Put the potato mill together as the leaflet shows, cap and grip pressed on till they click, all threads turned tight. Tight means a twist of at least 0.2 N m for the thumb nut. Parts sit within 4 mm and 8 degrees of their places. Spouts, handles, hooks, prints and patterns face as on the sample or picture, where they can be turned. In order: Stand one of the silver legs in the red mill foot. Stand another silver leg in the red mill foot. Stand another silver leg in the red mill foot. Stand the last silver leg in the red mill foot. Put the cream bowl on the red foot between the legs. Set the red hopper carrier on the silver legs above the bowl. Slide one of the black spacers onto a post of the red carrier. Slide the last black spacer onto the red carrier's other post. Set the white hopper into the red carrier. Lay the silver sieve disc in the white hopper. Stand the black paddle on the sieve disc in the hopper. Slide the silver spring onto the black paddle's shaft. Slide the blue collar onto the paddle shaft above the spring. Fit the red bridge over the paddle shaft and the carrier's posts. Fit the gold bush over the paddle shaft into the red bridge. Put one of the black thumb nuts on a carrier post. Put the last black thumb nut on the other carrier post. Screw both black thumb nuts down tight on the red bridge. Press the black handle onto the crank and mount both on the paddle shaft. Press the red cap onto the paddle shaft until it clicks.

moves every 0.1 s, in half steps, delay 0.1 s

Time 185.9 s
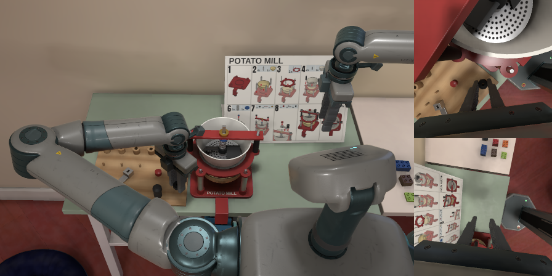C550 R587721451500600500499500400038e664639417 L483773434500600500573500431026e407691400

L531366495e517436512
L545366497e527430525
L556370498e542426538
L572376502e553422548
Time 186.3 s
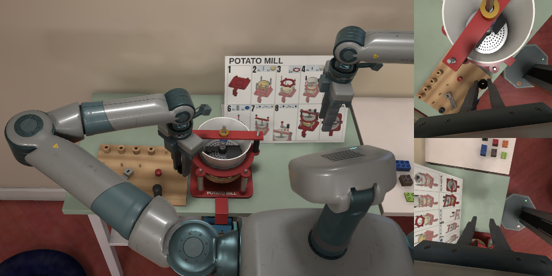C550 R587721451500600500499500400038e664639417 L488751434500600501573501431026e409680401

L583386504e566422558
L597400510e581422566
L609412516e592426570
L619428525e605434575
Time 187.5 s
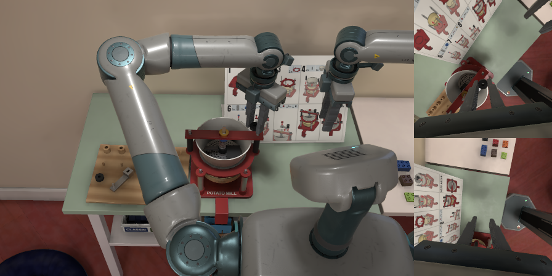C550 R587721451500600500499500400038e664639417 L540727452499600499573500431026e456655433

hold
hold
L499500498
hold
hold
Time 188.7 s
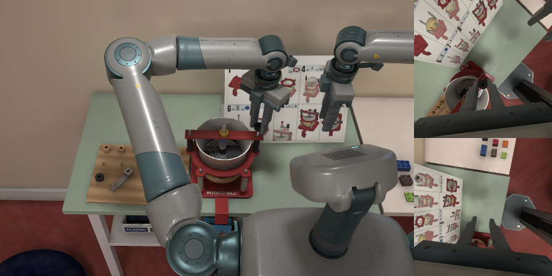C550 R587721451500600500499500400038e664639417 L542730454500600500573500431026e459657436

L501504497
L501508497
L501510497
L499510498
L499508498
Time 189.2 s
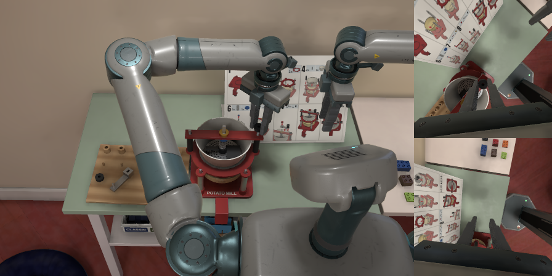C550 R587721451500600500499500400038e664639417 L542731454500600500573500431026e460658436

L499508498
L501510497
L499510498
hold
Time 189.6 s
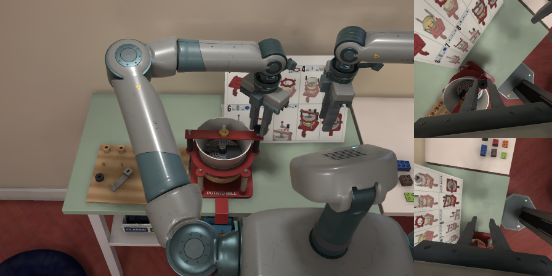C550 R587721451500600500499500400038e664639417 L542733454500600500573500431026e459659436

L499502498
hold
hold
L499498498500500500516
hold
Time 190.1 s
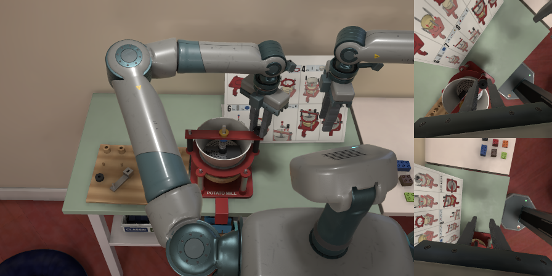C550 R587721451500600500499500400038e664639417 L542734454500600500573500431026e459659436

hold
hold
L498488496
L498468496
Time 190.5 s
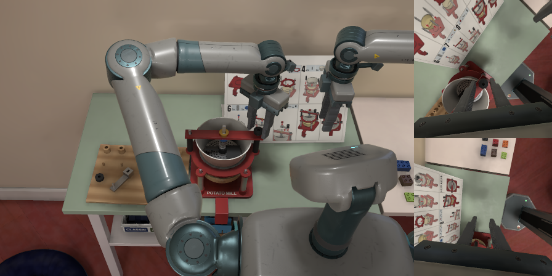C550 R587721451500600500499500400038e664639417 L542733454500600500573500431042e459659436

L480448496
L451438494500496500500
R490498498500494500500 L414442491500494500500e428480454
R469500499500480500500 L387456488500492500500
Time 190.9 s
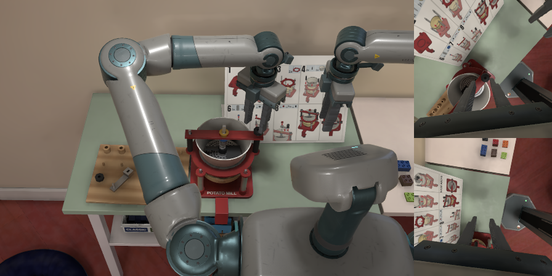C550 R587721451500600500499500400038e664639417 L537726454500600500573500432042e457657434

R445502501500460500500 L369476487500490500500
R427504503500438500500 L362494486500488500500
R416504503500420500503e431522547 L360506487500486500500e389532430
R416506503500408500500e429526548 L360514487500484500500e395536425
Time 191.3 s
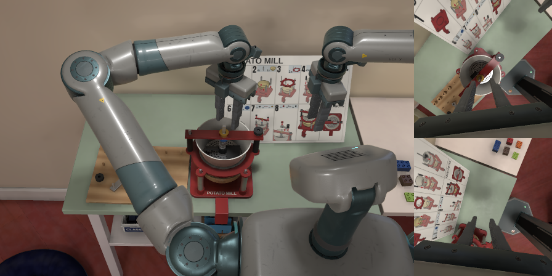C550 R578721452500600500524500403040e659641421 L516722452500600500577500436042e439657424

R418506503500404500500 L363520488501484502500e401540422
R422508503501402502500 L364526486501484502500e406546420
R422508503501400502500 L366530487499484503500
R422508503501400502500 L367534488498482501500
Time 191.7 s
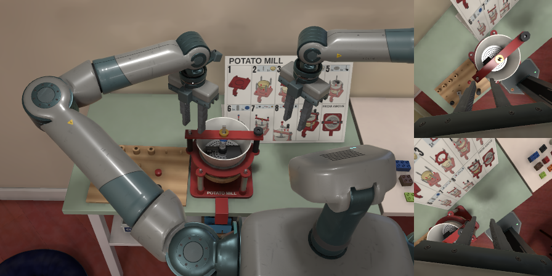C550 R564723453500600500572500430041e647645429 L492726451501600501583500444042e421664410

R418512503500402500500 L369538487498482501500
R413518502500404500500e417540536 L369542487501482502500
R416524503501416502500 L371546487501484502500
R430530501501438502500 L373550486501484502500
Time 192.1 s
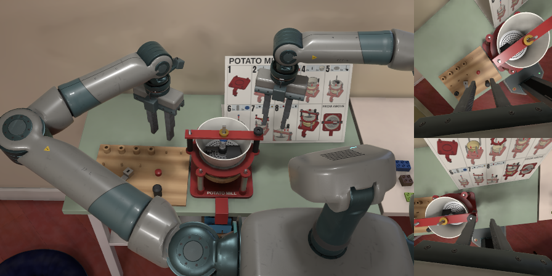C550 R550725454500600499598499480041e635652435 L470733449501600500588500453042e407674396

R454538501501462502500 L375556487501486502500
R478544499 L378560488501486502500e462546423
R493540499 L380564489501486502500
R499524498502498499500 L383570490501488502500
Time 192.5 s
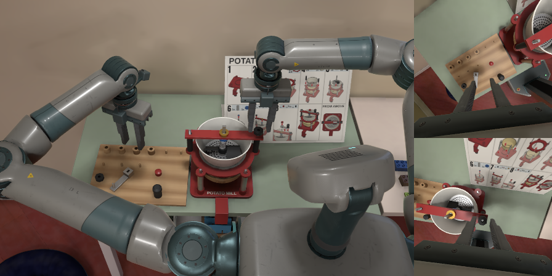C550 R542732454500600500600500502041e626657439 L449743448501600500592500460042e399683382

R501510497 L388578490501490502500
L391586488501492502500
L405596489501492502500
L419602491
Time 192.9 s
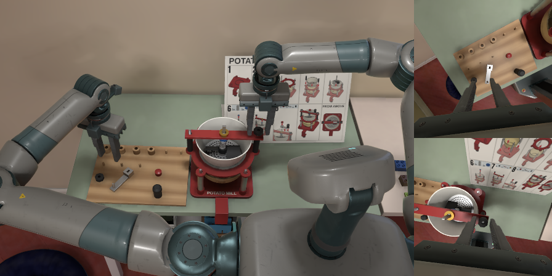C550 R542734454501600500600499503041e625659440 L430756446501600500594499466042e394691370

L440598494501496502500
L463586495
L481560498
L494532496
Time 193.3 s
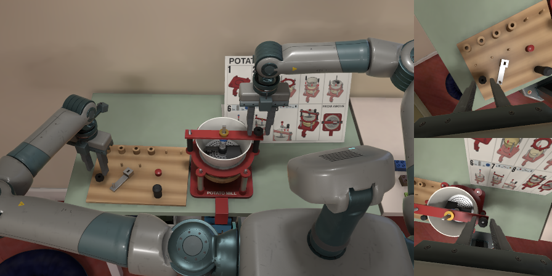C550 R542734454501600500600499502041e626659440 L420772446500600500595500468042e393696365

hold
hold
hold
hold
L502498499
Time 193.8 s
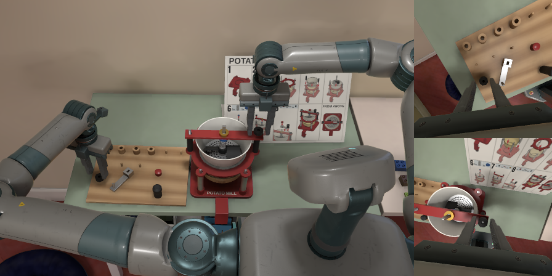C550 R542734454501600500600499502041e626659440 L419775445500600500595500468042e393696365

L504498500
hold
hold
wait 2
L504510498500494500500
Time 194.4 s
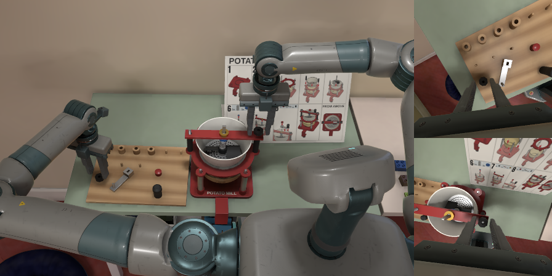C550 R542734454501600500600499502041e626659440 L420775446500600500595500468042e393696365

L503522497500490500500
L503532497
L501532497
L502522499
